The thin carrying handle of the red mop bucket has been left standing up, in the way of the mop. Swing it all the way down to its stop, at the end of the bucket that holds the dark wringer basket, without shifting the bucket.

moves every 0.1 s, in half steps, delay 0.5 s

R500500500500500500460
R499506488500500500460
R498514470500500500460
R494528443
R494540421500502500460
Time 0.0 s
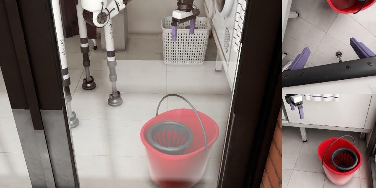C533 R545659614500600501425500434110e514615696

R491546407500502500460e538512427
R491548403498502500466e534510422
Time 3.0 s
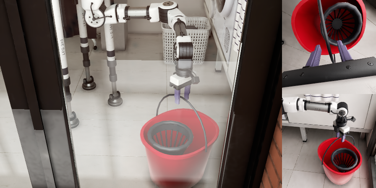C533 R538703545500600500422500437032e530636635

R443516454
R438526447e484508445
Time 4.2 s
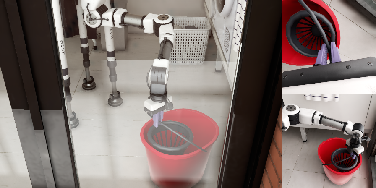C533 R511720523500600500422500437011e522644612

R489544491
R490530493
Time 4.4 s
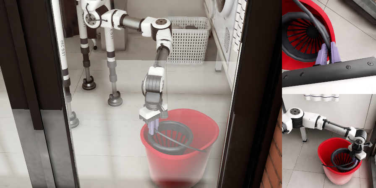C533 R507726519500600500422500437011e520647607

R492518493
R494504496
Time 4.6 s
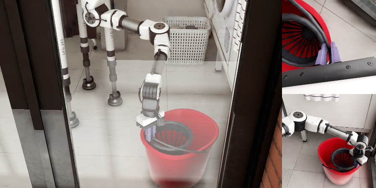C533 R504733517500600500422500437012e517651604

R494502496
hold
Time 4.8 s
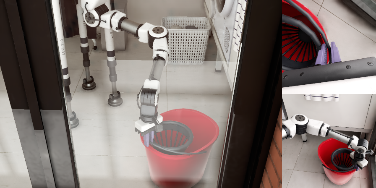C533 R503738516500600500422500437011e516654602

hold
hold
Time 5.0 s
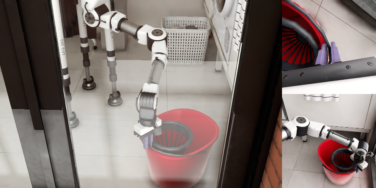C533 R502741515500600500422500437011e515657601

R500496500500500500514
R500490500
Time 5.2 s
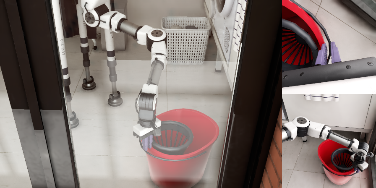C533 R501741514500600500422500437011e514657600

R500476500e504480500
R500460500500500500540
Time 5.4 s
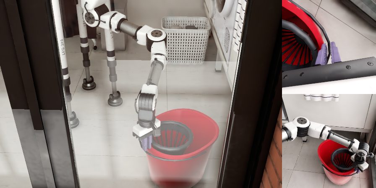C533 R501741514500600500422500437011e514657600

R502436502500500500540
R504420504500500500540
R508408507500500500534e513450513
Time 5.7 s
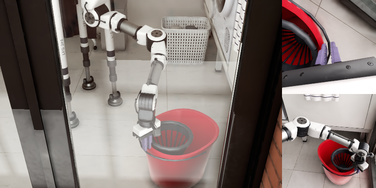C533 R501741514500600500422500437011e514657600

R508410507e511448515
R508422507
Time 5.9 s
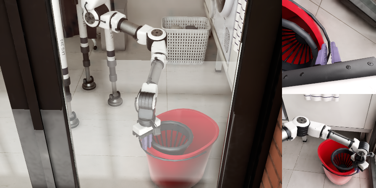C533 R501739514500600500422500437017e514656600

R508440505
R502472504
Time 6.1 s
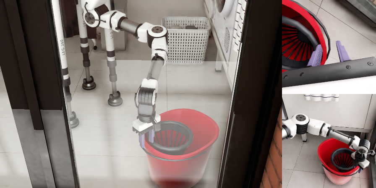C533 R501733514500600500422500437046e515652601

R500490500
hold
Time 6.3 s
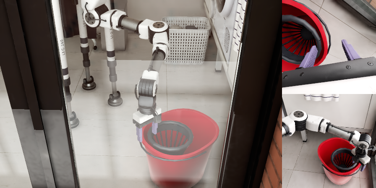C533 R502724515500600500422500437075e517647602

hold
hold
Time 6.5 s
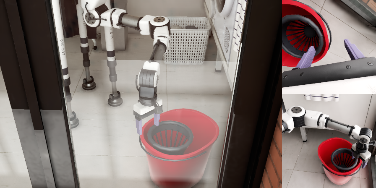C533 R503714516500600499422500437080e518642604

hold
hold
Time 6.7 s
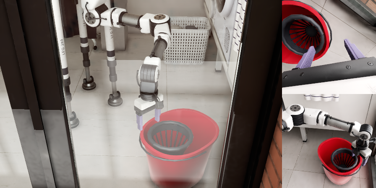C533 R503711516500600500422500437080e518641604

hold
hold
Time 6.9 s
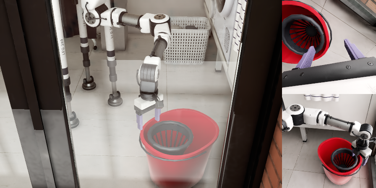C533 R503711516500600500422500437080e518641604

hold
hold
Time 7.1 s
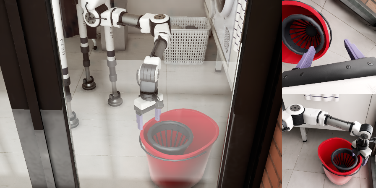C533 R503711516500600500422500437080e518641604

hold
hold
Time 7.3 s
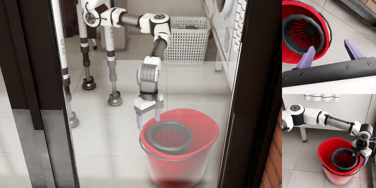C533 R503711516500600500422500437080e518641604

hold
hold
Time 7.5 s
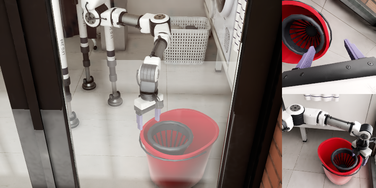C533 R503711516500600500422500437080e518641604

done
